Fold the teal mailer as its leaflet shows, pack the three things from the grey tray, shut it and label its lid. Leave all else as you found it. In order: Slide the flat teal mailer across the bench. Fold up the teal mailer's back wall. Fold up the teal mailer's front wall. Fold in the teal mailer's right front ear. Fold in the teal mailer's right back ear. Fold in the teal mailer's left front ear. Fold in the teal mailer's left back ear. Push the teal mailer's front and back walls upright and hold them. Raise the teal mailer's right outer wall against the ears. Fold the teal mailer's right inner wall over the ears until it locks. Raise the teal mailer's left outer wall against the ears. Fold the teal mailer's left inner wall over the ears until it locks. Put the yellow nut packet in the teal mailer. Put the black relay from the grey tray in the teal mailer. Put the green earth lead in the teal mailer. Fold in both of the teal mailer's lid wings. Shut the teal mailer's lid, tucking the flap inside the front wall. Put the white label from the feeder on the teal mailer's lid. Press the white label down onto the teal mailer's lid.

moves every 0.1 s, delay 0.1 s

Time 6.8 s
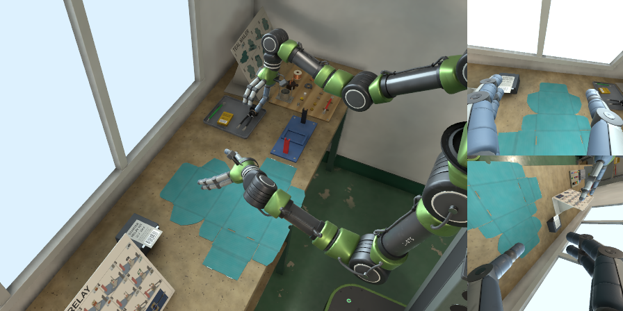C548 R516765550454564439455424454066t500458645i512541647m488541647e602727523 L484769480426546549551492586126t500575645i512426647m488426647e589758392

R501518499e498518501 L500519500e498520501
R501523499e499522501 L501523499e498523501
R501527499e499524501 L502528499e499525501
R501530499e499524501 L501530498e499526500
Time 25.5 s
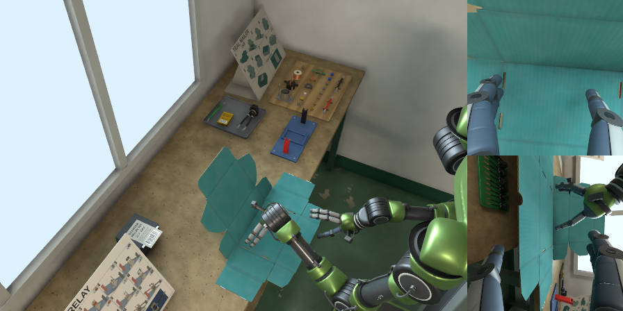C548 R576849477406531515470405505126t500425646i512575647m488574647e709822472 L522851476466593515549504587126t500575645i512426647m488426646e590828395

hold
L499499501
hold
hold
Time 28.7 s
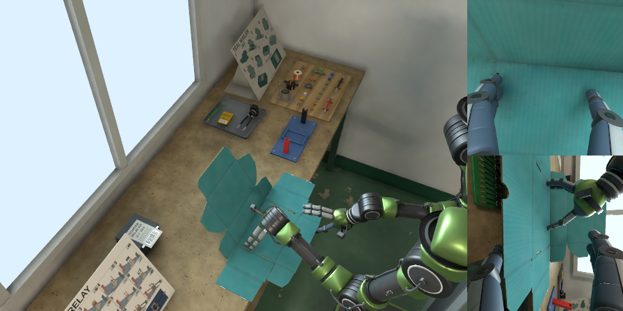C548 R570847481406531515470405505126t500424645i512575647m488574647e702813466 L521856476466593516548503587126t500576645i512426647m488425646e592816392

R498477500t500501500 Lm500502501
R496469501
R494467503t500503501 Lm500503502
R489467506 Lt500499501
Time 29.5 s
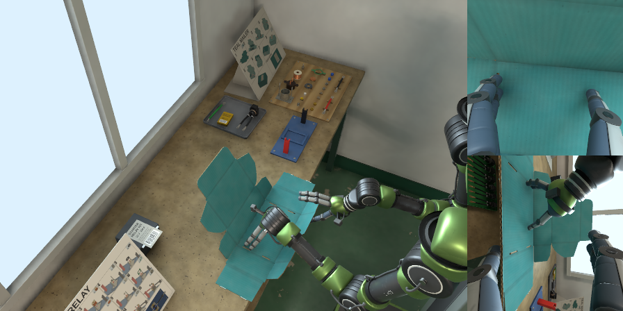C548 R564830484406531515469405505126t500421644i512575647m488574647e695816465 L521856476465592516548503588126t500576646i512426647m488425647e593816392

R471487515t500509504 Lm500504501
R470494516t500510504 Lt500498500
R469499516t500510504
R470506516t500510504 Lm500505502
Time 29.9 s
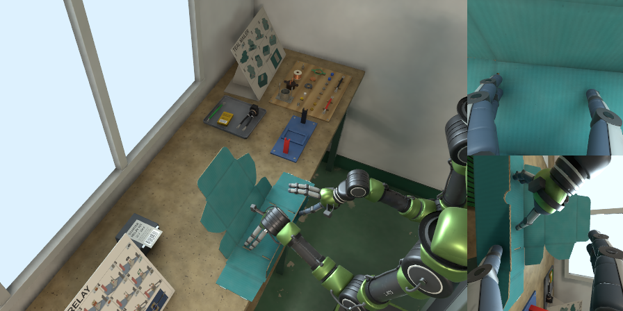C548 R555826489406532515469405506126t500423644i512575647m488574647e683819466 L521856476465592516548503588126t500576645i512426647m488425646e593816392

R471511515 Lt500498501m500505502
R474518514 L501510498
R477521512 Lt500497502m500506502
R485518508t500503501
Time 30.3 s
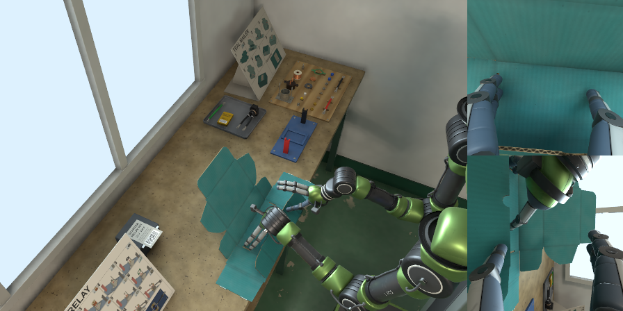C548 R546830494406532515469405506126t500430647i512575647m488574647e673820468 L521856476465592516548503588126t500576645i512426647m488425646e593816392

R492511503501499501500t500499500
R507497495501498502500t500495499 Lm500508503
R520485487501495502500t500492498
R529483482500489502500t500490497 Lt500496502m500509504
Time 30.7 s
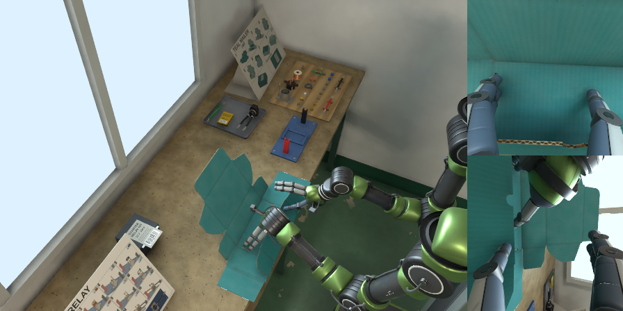C548 R546830494406532514468405505124t500433649i512575647m488574647e671820468 L521856476465592516548503588126t500576645i512426647m488423645e592816392

R533487482500483501500t500492496
R533496488501479500500t500494497 Lt500495502m500510504
R532502494501477499500
R530505498501476499500t500498499 Lm500511504
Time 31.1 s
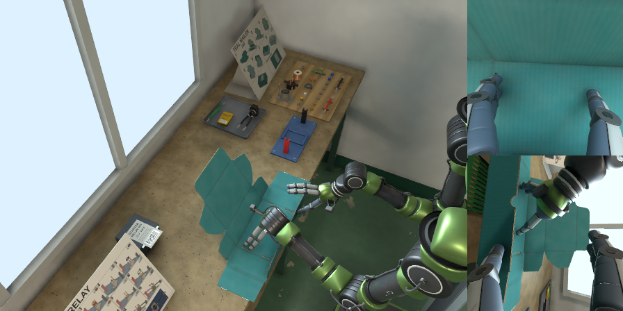C548 R556826489405532496468405498126t500424645i512575647m488574647e680819465 L521856476465592516548503588126t500576645i512426647m488424646e592816392

R529506500500476499500t500501500
R526508503500477499500t500502501 Lt500494502m500512504
R521510507501477498500
R517511511501477498500 Lm500513504
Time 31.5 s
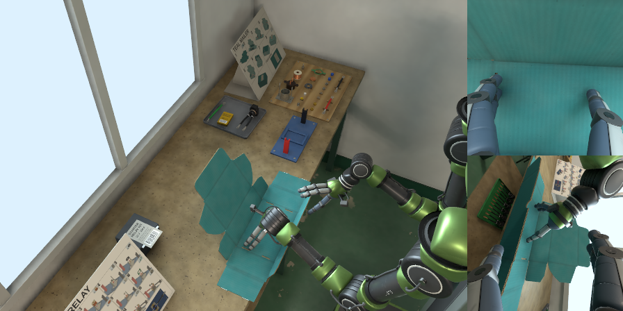C548 R567829488411534469468406488126t500424645i512575647m488574647e681819460 L521856476465592516548503588126t500576645i512426647m488424646e593816392

R515512513501477498500
R516512513500477499500 Lm500514505
R516512513501477499500 Lt500493502
R516512513501477499500 Lt500493503
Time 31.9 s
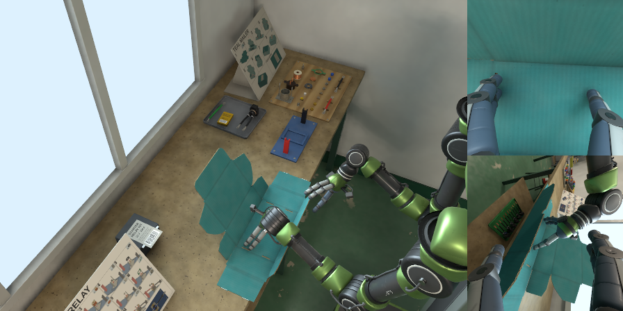C548 R573833492423536446471407479126t500425646i512575647m488574647e673820463 L521856476465592516548503588126t500576645i512426647m488424646e593816392

R515512512501478498500 Lm500515505
R511508508500484498500 Lm500516505
R506504504500492499500 Lt500492503
hold
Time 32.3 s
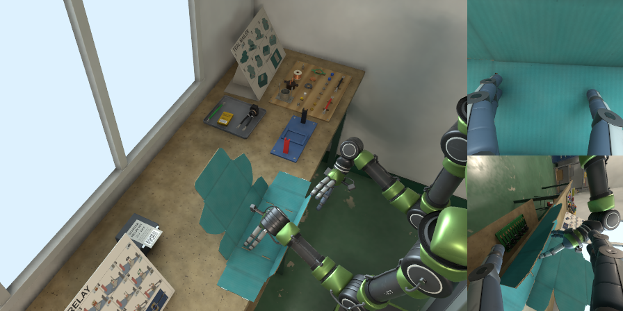C548 R578837496439537430476407472126t500425646i512575647m488574647e666820469 L521856476465592516548503588126t500576645i512426647m488424646e593816392

Lm500517505
Lm500517506
Lt500491504
Lm500518506
R499500499
hold
R499501500 Lt500490504m500519506
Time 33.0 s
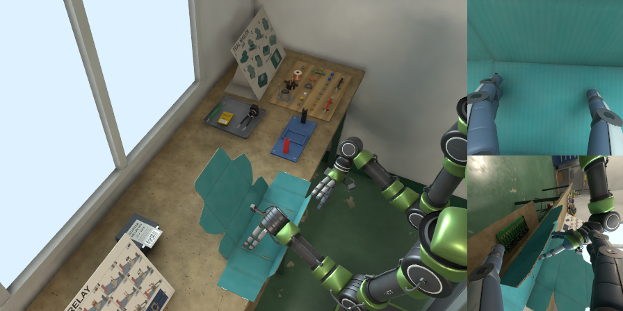C548 R578837496439537430476407472126t500425646i512575647m488574647e666820470 L521856476465592516548503588126t500576645i512426647m488424646e593816392

hold
hold
hold
R488503508 Lm500519505
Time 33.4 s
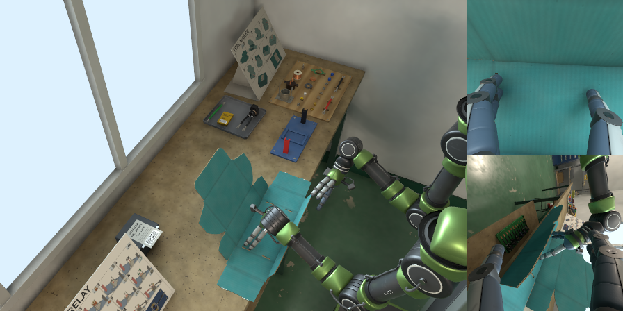C548 R578837496439537430476407472126t500425646i512575647m488574647e665820470 L521856476465592516548503588126t500576645i512426647m488425646e592816392

R475505517 Lm500520505
R466500524 Lt500489503
R464493525
R462488520 Lt500489504m500519506
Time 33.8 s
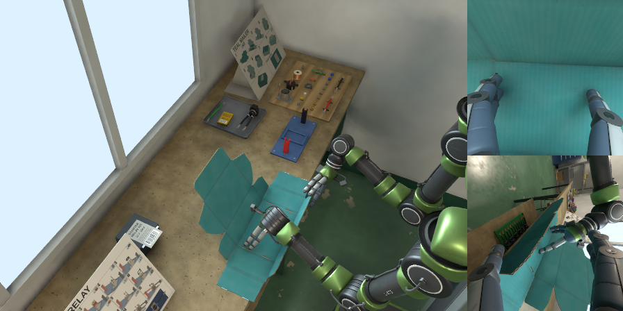C548 R570838502439537430476407472126t500425646i512575647m488574647e660820475 L521856476465592516548503588126t500576645i512426647m488425646e592816392

R460488513
R458491501 Lm500520506
R459494491 Lt500489504
R463496479t500501500
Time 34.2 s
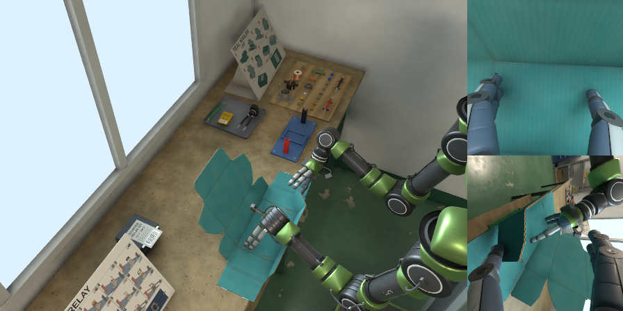C548 R556834505439537430475407472126t500424645i512575647m488574647e649817484 L521856476465592516548503587126t500575645i512426647m488426646e592816392

R469498471
R478501463
R488505458t500502501
R500510457
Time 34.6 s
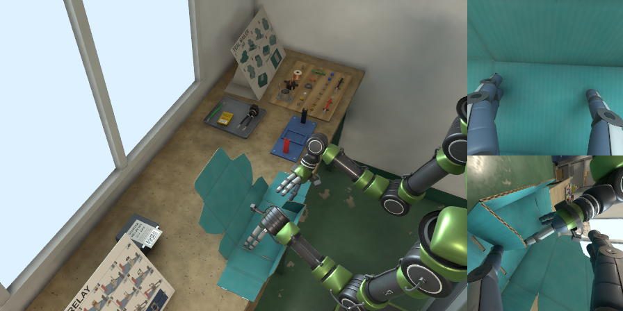C548 R546834495439537430475407472126t500424645i512575647m488574647e645817484 L521856476465592516548503587126t500575645i512426647m488426646e593816392

R506510463500500500500
R501500491
R492489522 Lm500520506
R490488549 Lt500489504m500520506
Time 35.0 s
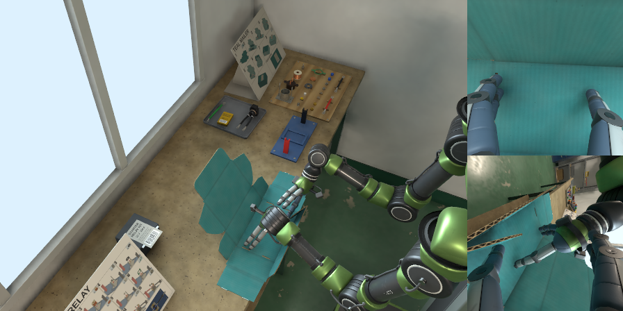C548 R546836486439538430475407472126t500426646i512575647m488574647e649818479 L521856476465592516548503587126t500575645i512426647m488426647e592816392

R495495562
R498502566t500499500
R496504567
R491506566
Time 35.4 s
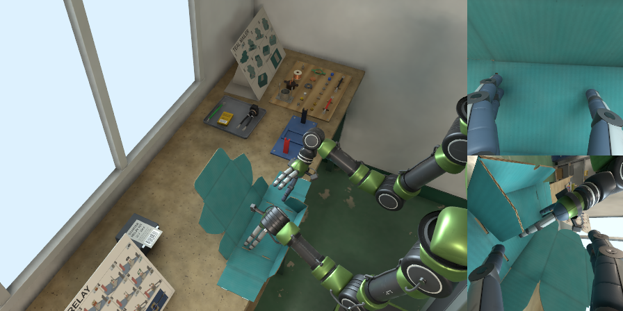C548 R544834507439537430476407472126t500425646i512575647m488574647e641815488 L521856476465592516548503587126t500575645i512426647m488426647e592816392

R486506561
R489505542
R494502521
Lm500520505
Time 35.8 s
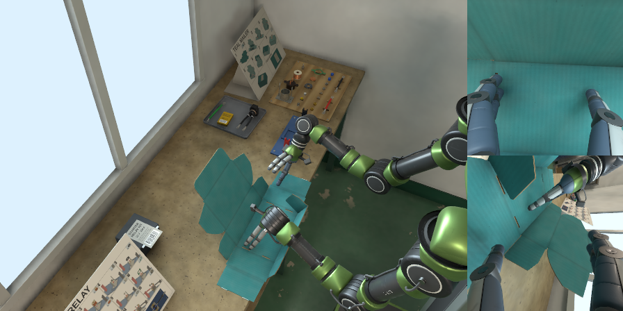C548 R540836526439537430476407472126t500425646i512575647m488574647e632808501 L521856476465592516548503587126t500575645i512426647m488426647e593816392

hold
hold
R487502506500498500500
R475503514500496500500
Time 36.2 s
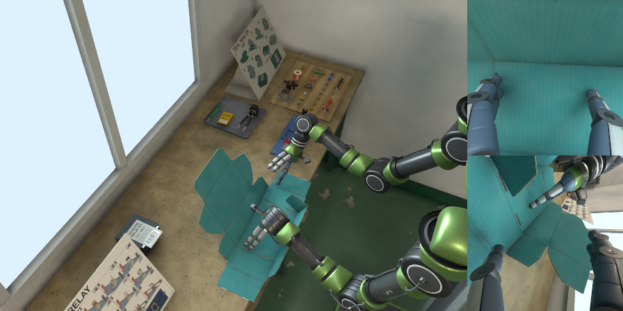C548 R540836527439537430475407472126t500425646i512575647m488574647e632807502 L521856476465592516548503587126t500575645i512426647m488426646e593816392

R465504520500494500500
R463504520500494500500
R464504516501496500500
R467504507 Lt500489505
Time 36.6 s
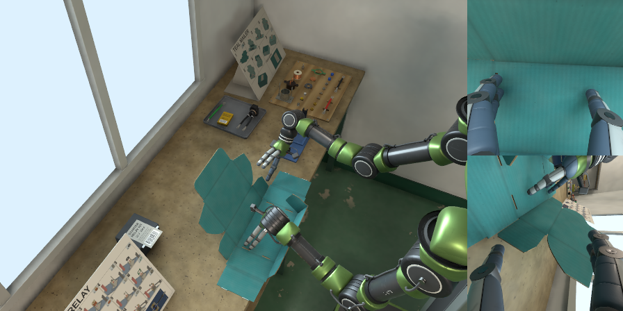C548 R528838534444537425478407471126t500425646i512575647m488574647e621797511 L521856476465592516548503587126t500575645i512426647m488426646e593816392

R474504487
R484502468
R505497466 Lt500489504
R523490473 Lm500520506
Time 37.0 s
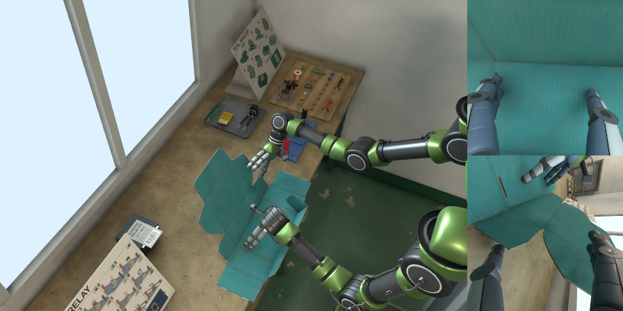C548 R520839529445537425478407470126t500425646i512575647m488574647e613791513 L521856476465592516548503587126t500575646i512426647m488426647e593816392

R533485479 Lt500489503
R532484476
R524486469 Lt500490503
R514489462
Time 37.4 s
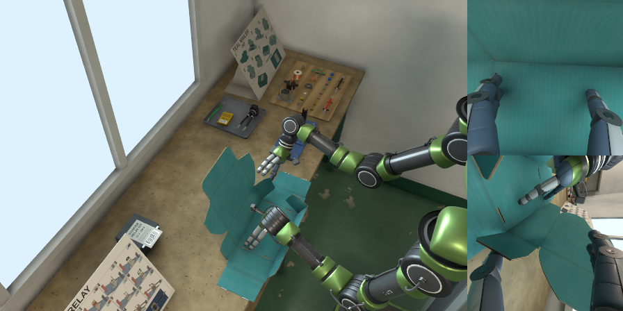C548 R530834521444538426478407469126t500425646i512575647m488574647e623802504 L521856476465592516548503587126t500575646i512426647m488426647e593816392

R503492458t500501500
R494496457
R484501460t500501500
R476507465t500501500
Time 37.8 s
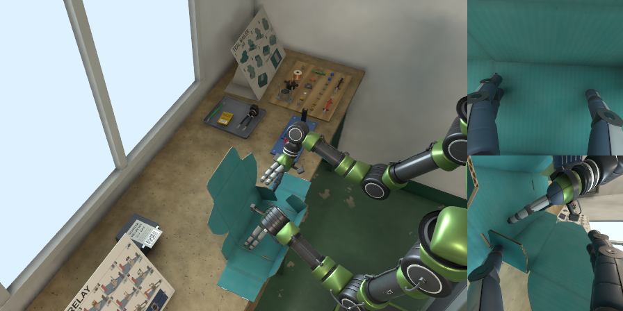C548 R531831507445538426478408469126t500424645i512575647m488574647e628808496 L521856476465592516548503587126t500575645i512426647m488426647e593816392

R470513473
R471516481t500502500
R494506491
R522493500t500501500 Lm500520505
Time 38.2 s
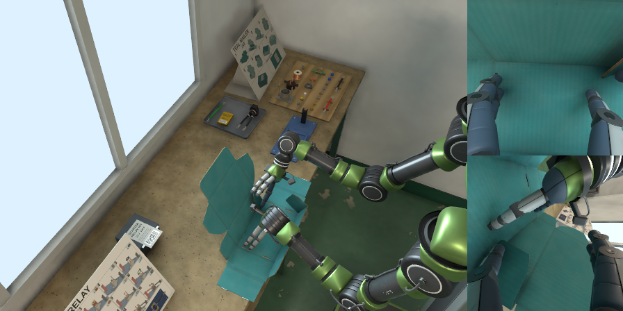C548 R522835498445538425478407470126t500425645i512575647m488574647e624807493 L521856476465592516548503587126t500575645i512426647m488426647e593816392

R543490515
R548495527t500499500
R547501536 Lt500490504
R542504539t500499500
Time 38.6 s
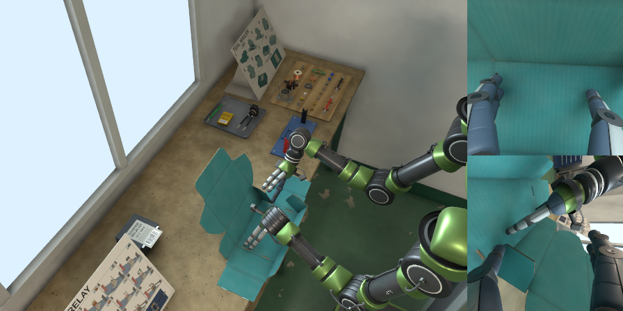C548 R535833503444538426478407469126t500426645i512575647m488574647e631811492 L521856476465592516548503587126t500575645i512426647m488426647e593816392

R523505543
R501505547
R485505551
R479506551
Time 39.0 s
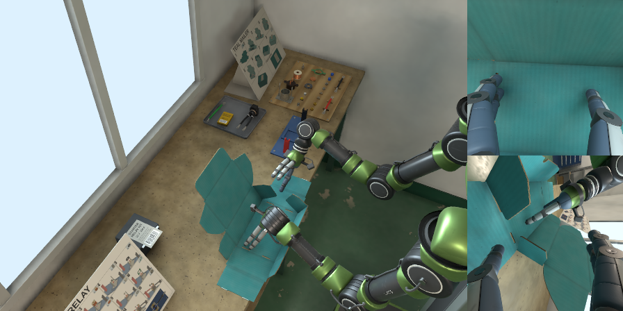C548 R542835518445537425478407470126t500425645i512575647m488574647e634810497 L521856476465592516548503587126t500575646i512426647m488427647e592816392

R472506546
R468508538
R475512522 Lm500519505
R490516507
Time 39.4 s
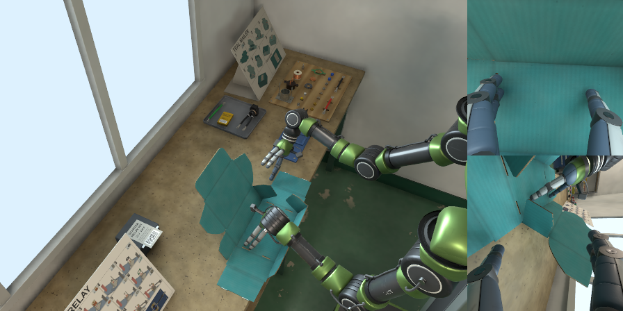C548 R533837534445537425478407470126t500425645i512575647m488574647e623799510 L521856476465592516548503587126t500575646i512426647m488426647e593816392

R507513495
R516505490 Lm500519506
R514494493
R506485497
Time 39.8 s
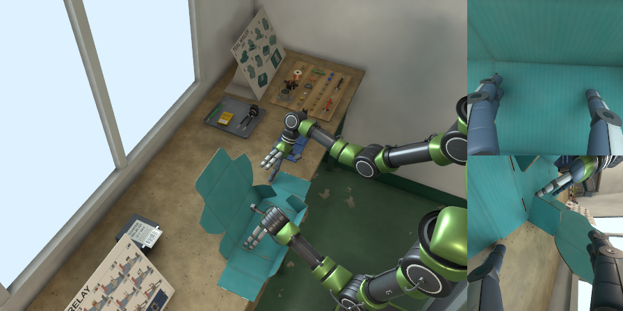C548 R534841534445538426478407470126t500427646i512575647m488574647e622798511 L521856476465592516548503587126t500575646i512426647m488426647e593816392

R500485501 Lt500490503
hold
R500497500
Lm500519505
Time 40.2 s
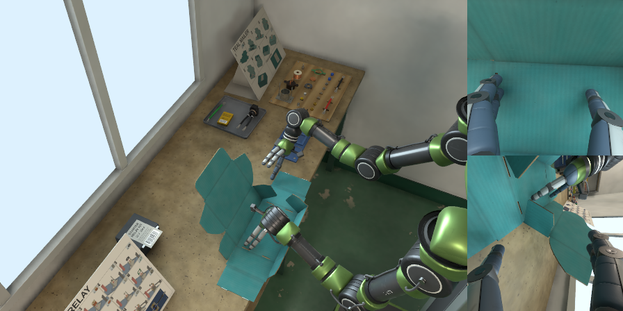C548 R535837534445538426478407470126t500425645i512575647m488574647e624800510 L521856476465592516548503587126t500575645i512426647m488426647e593816392

hold
R500500499499501500500t500505500i500495500m500496500 L501509498
R501499496496506498500m500495500 L501499498t500491504
R502498493493513496500t500505500i500496499 L502487497499501500500
R503497491491517494500i500497499m500497499 L508478492500506505500
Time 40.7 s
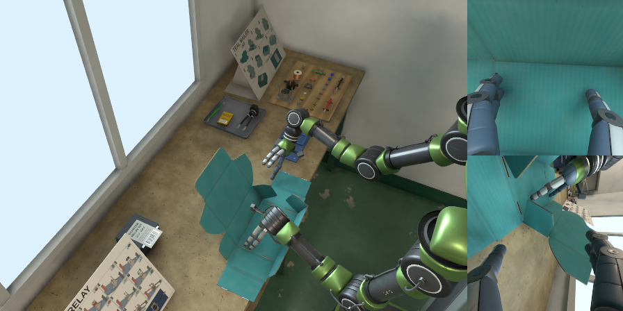C548 R535837534443537426477407471124t500429646i512570648m488570647e624800510 L521856476466593516548503587126t500574646i512426647m488428647e593816392

R504497490490519494500t500506502i500497501m500497501 L514472488501512511500t500499500m500506501
R505496489489519494500t500501500i500499500m500499500 L519472483502516515500t500506497m500488497
R505497488489520494500t500499500 L520473482502517516500t500508497m500484496
R504497489489520494500t500498499 L519474482501517515500m500486496
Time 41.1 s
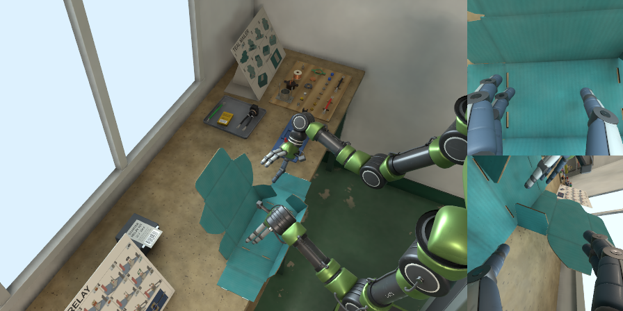C548 R535836531431533436466407489117t500434647i512567647m488567647e630806504 L524848473459589520557508581118t500568648i512426647m488440651e597818388

R503496489489519494500 L518475482501517515500t500504499
R502494489489519494500 L518476482501517515500
R503492489489519494500 L518476482501517516500
R503490488489519494500 L518477482501517516500
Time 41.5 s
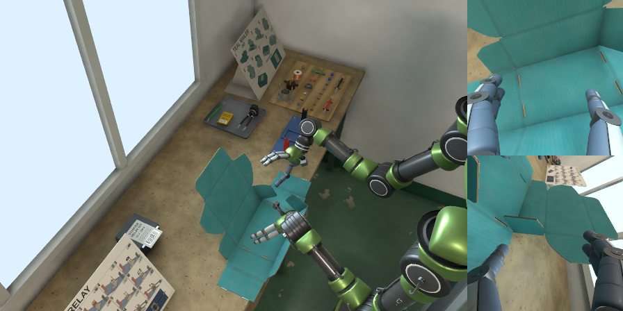C548 R536834528419531450459410510119t500432646i512567647m488567647e636810498 L531839467448579532571519568126t500575646i512426647m488427647e605820380

R503489488489518494500 L517477483501517516500
R502487487489518493500 L516480483500517515500
R501487487489518493500 L515481484500517515500
R500488485489518493500 L514484484499518515500
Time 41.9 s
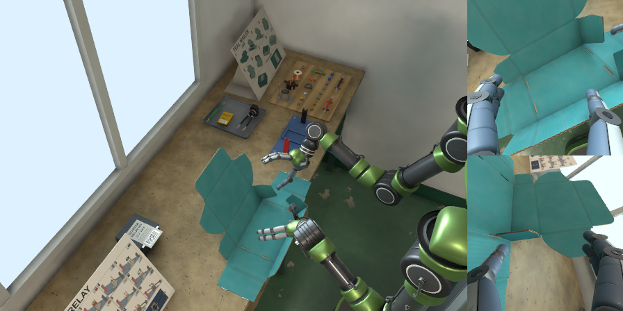C548 R537831524412532465456416532119t500432646i512567647m488567647e641814492 L536830462442568544578533553126t500575646i512426647m488427647e612820373

R500489484489518493500 L513486485500518515500
R500490483488518493500 L512490485500518515500
R500492482488518493500 L510493485500518515500
R500494481488518493500 L509495485499518515500
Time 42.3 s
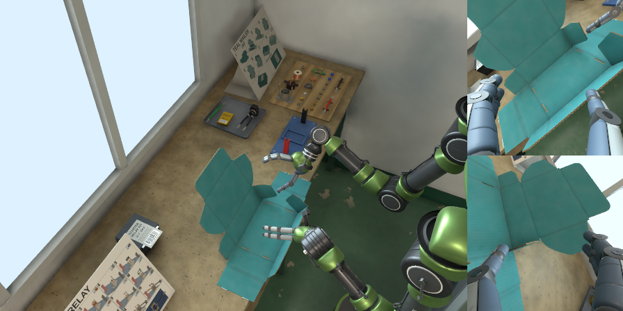C548 R536827519409537481459425552119t500432646i512567647m488567647e644816487 L541825457441557557581548535126t500575646i512426647m488427647e619820367

R500497480489518492500 L507497486499518515500
R500500479489519492500 L506499487500518514500
R500503477489519492500 L505501487500519514500
R501505476489519493500 L503502487500519514500
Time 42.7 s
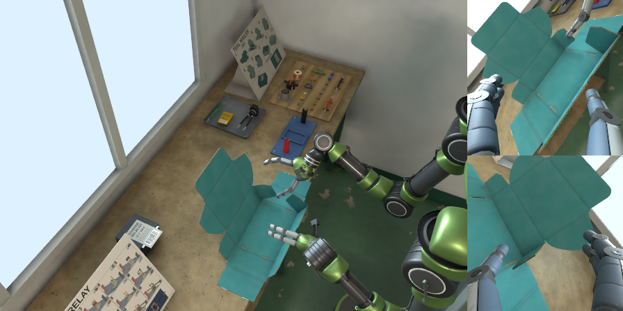C548 R536826513410544496466437570119t500432646i512567647m488567647e648818482 L543824452446548569577562517126t500575646i512426647m488427647e625819364

R501507476489518493500 L503503487500519514500
R500509476490518492500 L502504487500519513500
R500511476490518491500 L502505487501519513500
R499511476490518491500 L501506487501519513500
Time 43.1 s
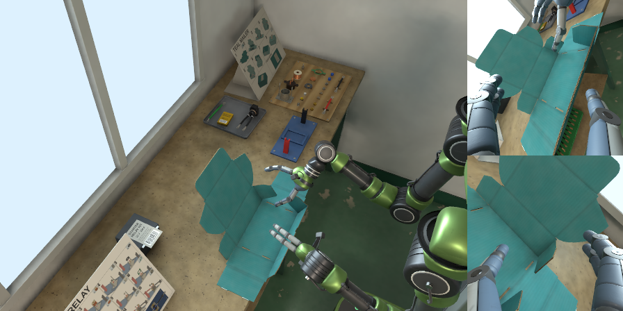C548 R536828505415552509479450584119t500432646i512567647m488567647e652819477 L545825448456539581567574501126t500575646i512426647m488427647e629818364

R499512477489518491500 L500507487501519514500
R499512477489518491500 L499507487501519514500
R499513478489518491500 L499508487501519513500
R498513478489517491500 L499508486501519513500
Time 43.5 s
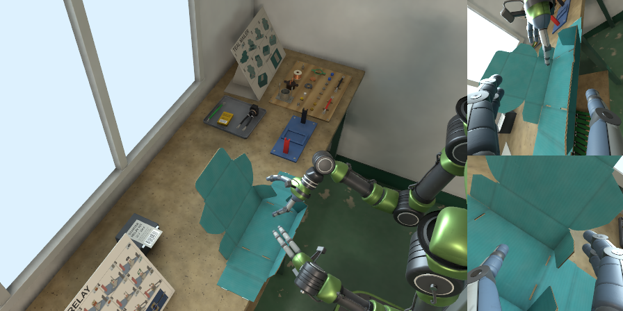C548 R536833497425563520494463593119t500432646i512567647m488567647e653819474 L545827444470532590553584488126t500575646i512426647m488427647e630818366

R498514479489517490500 L498509486501519513500
R497514482489517490500 L498509486502519513500
R497515484489517490500 L498509487502519513500
R497516487488517490500 L498509487502519513500
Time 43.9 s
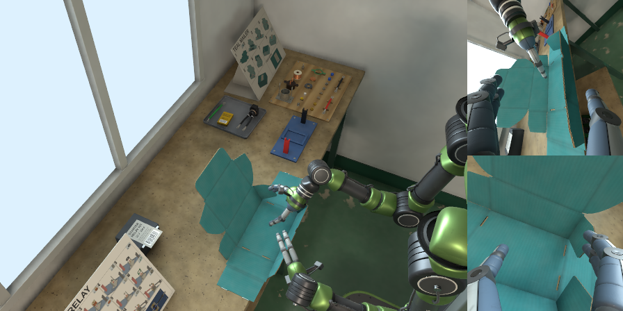C548 R535838490438574526510475596119t500432646i512567647m488567647e651819473 L544830439487527595535591479126t500575646i512426647m488427647e627819369

R497516489488516490500 L498510486501519513500
R497517493488516490500 L498510486501520513500
R497518495488516489500 L498510486502520513500
R497518498488516489500 L497510486502519514500
